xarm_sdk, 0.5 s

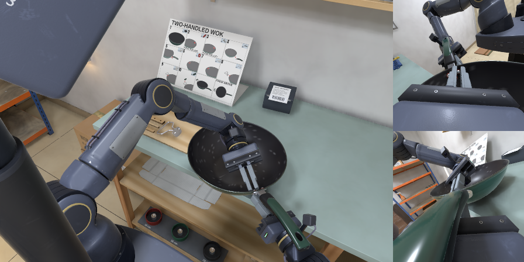R 418 -122 67, 53 85 -2, 80 -51 -32, 7. L 439 -96 88, -69 -69 -23, -58 71 -39, 8. Base. Camera -63 -209 746, 63 39 -67, 52 -85 0
right.set_servo_cartesian([418.2, -122.0, 67.3, -93.6, -71.5, -28.5])
right.set_gripper_position(55)
left.set_servo_cartesian([438.8, -96.0, 87.7, -120.4, -63.1, 162.7])
left.set_gripper_position(61)
base.move(0.0, 0.0, 0.0)

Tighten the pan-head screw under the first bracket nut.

right.set_servo_cartesian([418.6, -121.8, 67.8, -93.5, -71.5, -28.6])
right.set_gripper_position(35)
left.set_servo_cartesian([437.6, -92.5, 82.7, -109.9, -2.7, 131.1])
left.set_gripper_position(44)
